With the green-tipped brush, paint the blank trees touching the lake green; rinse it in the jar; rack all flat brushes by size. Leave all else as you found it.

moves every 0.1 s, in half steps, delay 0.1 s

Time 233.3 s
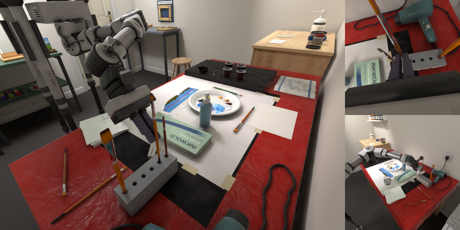C535 R485569324554571454437498422005e457516440

R500538500
R499522502
hold
R500500500
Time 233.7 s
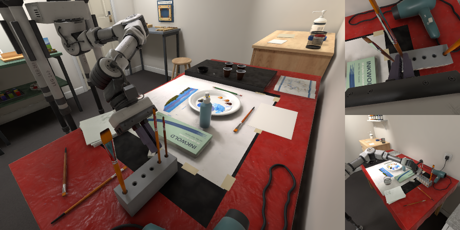C535 R485575324554571454437498422005e458518440

hold
R500500500499500502510
R500498500500500500507
hold
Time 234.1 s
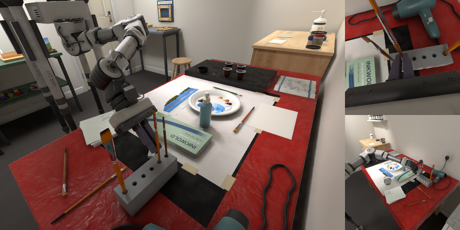C535 R485575324553571454437497422005e458518440

hold
R496500505
R476492522
R453482541499500502509
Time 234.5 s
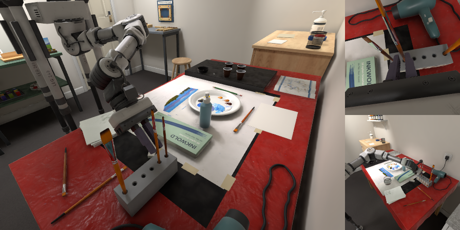C535 R485575325554571454437498422012e458518440

R435476550491498508500
R432480545485494518530
R444494521471486535500e519530549
R460506495459480552532
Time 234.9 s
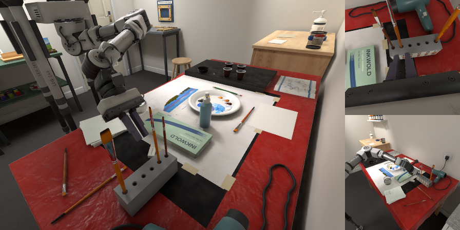C535 R472571334549571450440487421022e461516452

R471512481458476564500
R473510480462476570500
R471510479468474572500
R473512480474474575500
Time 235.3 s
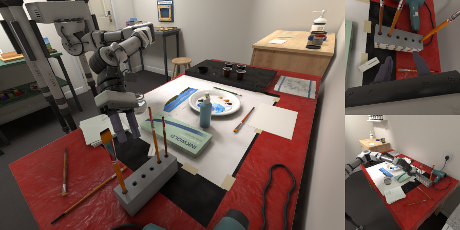C535 R465573331526572436470443423046e464532458

R473512480482474578500
R473512483490476580500
R470512483500476581500
R470512483507476579500
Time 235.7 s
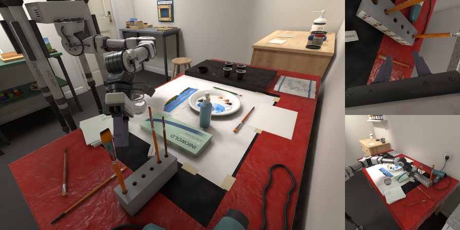C535 R461575327502572431513431429046e463542458

R472512484517476577500
R473512485524476574500
R473512488529476568500
R475512490533478561500
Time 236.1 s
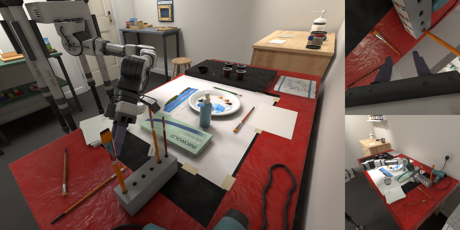C535 R454578324471572437562464430046e460550448

R480508493530484548500
R485506493523488535500
R493502496513494519500
hold
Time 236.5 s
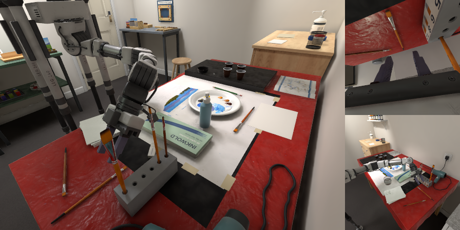C535 R450579322454571446575499434046e458550441

hold
R502502501498500499500
hold
R498504499500500500492
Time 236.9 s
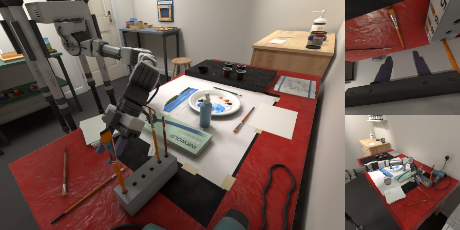C535 R450579322454571447575500434046e458550441

R486518486500500500500
R472538471500500500481
R461554460
R459556455500500500486
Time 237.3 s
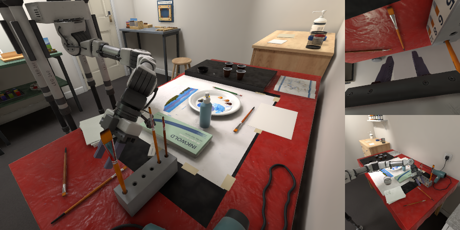C535 R446584318454571447575500434029e456553437

R462552461500502500500
R469544469
R478536476
R486532486
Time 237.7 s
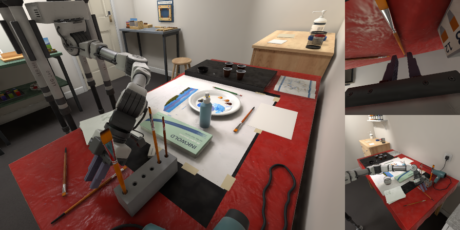C535 R440593311453571447575500434022e453556432

R492528491
R495524493
R497516497
hold
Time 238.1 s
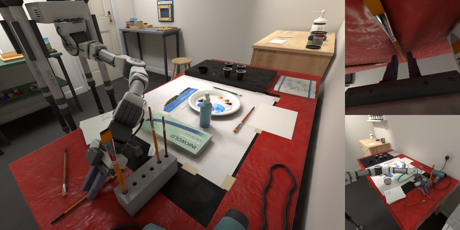C535 R438599309453571447575500434022e451558429

R498506499500500500479
hold
hold
hold
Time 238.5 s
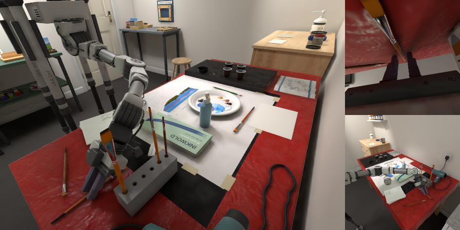C535 R438599309453570446575500434021e451559430

hold
hold
hold
hold
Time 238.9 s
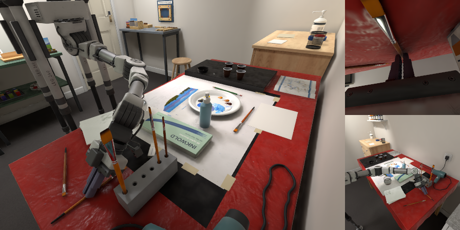C535 R438599309453570447575500434005e451559429

hold
hold
R498484499
R500462500500500497500
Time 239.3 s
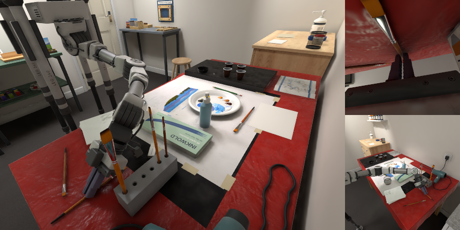C535 R438599309453570447575500434005e451559429

R505442504492504488500
R511440509484510476500
R518450513475516458500
R521458515468520445500
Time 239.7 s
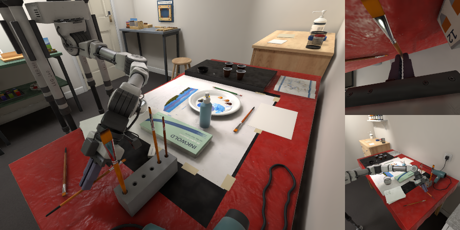C535 R439590310458571444573490432005e454554432

R523462519467522433500
R526462522471524429500e524466549
R526462522480526424500e519456539
R528464523487526422500e515442528
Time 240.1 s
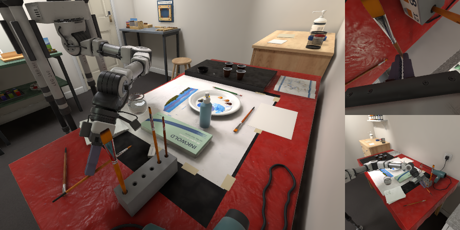C535 R444581314484572432542443429005e460546444

R528462523496526421500
R529462524503524422500
R528462526513524422500
R528464526520524423500
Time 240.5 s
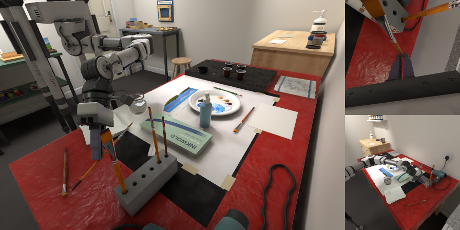C535 R449574318508572431499431428005e461534447

R528464529529526428500
R528464529535526430500
R525464529540524437500
R522466526540520445500
